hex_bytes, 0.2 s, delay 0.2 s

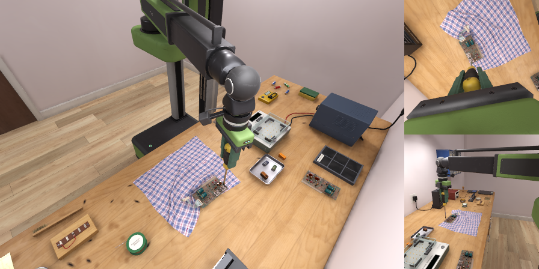R 91 468 370, 0 100 0, -42 0 91, 33. Camera 646, 2 70 71, 100 -3 0

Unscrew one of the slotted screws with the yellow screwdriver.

8068078007F57FAD19FFD
